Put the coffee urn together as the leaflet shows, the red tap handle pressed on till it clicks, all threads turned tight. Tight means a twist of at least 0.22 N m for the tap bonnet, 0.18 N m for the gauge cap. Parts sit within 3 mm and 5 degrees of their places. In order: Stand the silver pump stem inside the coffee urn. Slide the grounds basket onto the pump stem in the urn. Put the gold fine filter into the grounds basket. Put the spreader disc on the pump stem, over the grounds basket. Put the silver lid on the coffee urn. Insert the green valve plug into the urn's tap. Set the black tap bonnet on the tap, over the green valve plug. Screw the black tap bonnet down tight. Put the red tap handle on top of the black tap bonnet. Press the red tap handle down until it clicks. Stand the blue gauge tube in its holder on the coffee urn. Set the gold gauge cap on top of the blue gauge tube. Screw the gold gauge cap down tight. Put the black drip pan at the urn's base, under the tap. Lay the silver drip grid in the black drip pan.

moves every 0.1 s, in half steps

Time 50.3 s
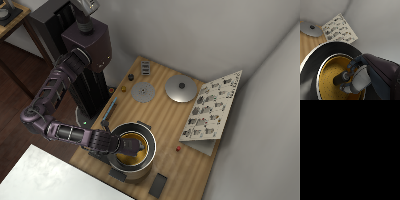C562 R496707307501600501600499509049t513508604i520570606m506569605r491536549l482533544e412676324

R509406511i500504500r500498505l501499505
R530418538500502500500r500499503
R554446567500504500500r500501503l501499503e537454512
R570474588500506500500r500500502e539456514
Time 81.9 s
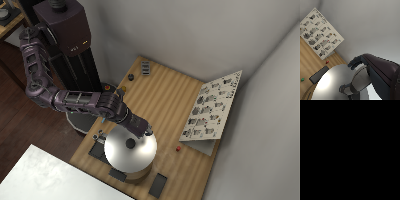C562 R505688321500600500595500469052t512507605i520571605m506571605r492534554l482533549e419661342

R554550591500526500500
R550558587500524500500
R547568581500524500500
R543578573500522500500
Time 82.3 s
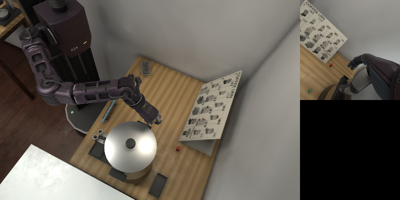C562 R515700338500600500588500453052t512507605i520571605m506571605r492534555l482533550e427663346

R540584568500520500500
R536590562500518500500e548536529
R532594556500516500500
R525600549500514500500
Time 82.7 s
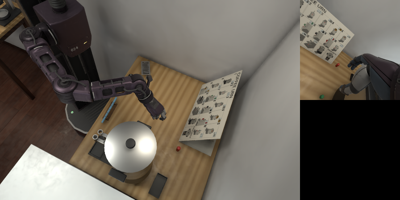C562 R522718351499600500582500442052t512507605i520571605m506571605r492534555l482533550e436670352

R516602537500512500500
R497608518500508498500
R478606499500504498500e488558497
R463606484e473554488
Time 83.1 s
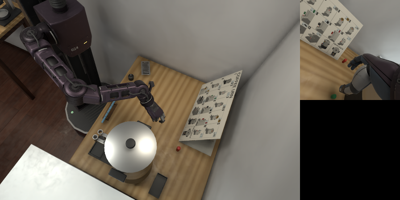C562 R523740355500600500578500437052t512507605i520571605m506571605r492534555l482533550e439683354

R460602476e473552490
R458602477e473556492
R461596478e474552496
R469574482
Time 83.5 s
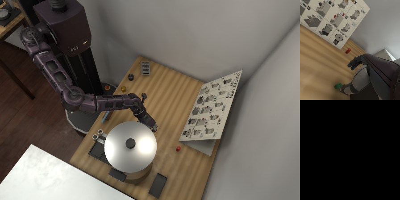C562 R515760350500600500578500437052t512507605i520571605m506571605r492534555l482533550e433693353

R479552487500500500500
R488530495
R492516499
R498506500
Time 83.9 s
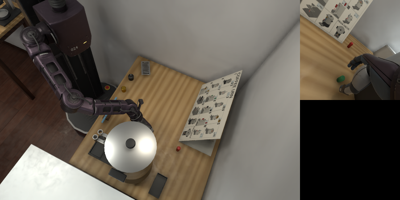C562 R511768348500600500578500437052t512507605i520571605m506571605r492534555l482533550e431698353

hold
hold
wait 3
R498498500
hold
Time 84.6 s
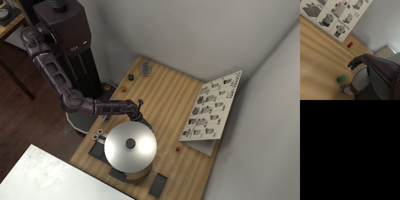C562 R511769347500600500578500437052t512507605i520571605m506571605r492534555l482533550e431698353

hold
hold
R500514502t500504500i500495500m500495500
R502530502
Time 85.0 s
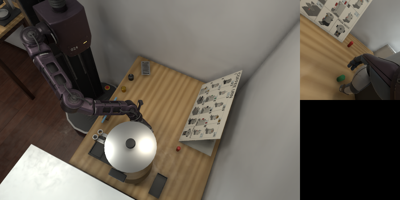C562 R511771347500600500578500437047t512509605i520569605m506569605r492534555l482533550e431699353

R502538502t500504500i500495500m500495500
R502534502t500504500i500495500m500495500
R500522502t500504500i500495500m500495500
Rt500504500i500495500m500495500
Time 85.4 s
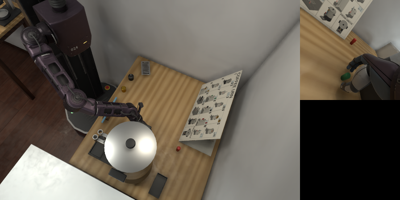C562 R511777347500600500578500437036t513513605i520562605m506563605r492534555l482533550e432703356

Rt500504500i500494500m500495500
Rt500505500i500494500m500495500
Rt500505500i500494500m500495500
Rt500505500i500494500m500495500
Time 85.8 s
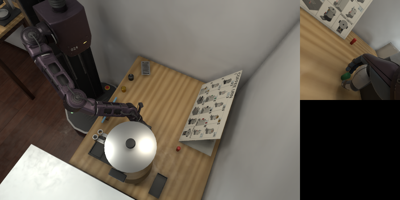C562 R511777347500600500578500437024t513519605i520555606m505556605r492534555l482533550e432703356

Rt500505500i500494500m500495500
Rt500505500i500494500m500495500
Rt500505500i500494500m500495500
Rt500505500i500494500m500495500
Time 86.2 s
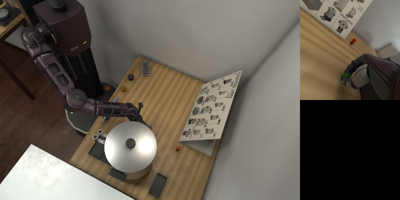C562 R511776347500600500578500437012t513524605i520548606m505550605r492534555l482533550e432703356

Rt500506500i500493500m500495500
Rt500501500i499498500m500495500
Rt500506498i499497498m500498498
Rt501511496i498495497m499497497r500500498l501500499
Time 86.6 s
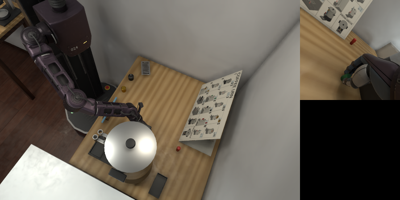C562 R511776347500600500578500437009t512525605i520546606m506548605r492534555l482533550e432703356

Rt501513496l501500498
Rt501511497r500500498
Rm500496498r500500498l501500498
Ri499494498m500495498r500500498l500500498
hold
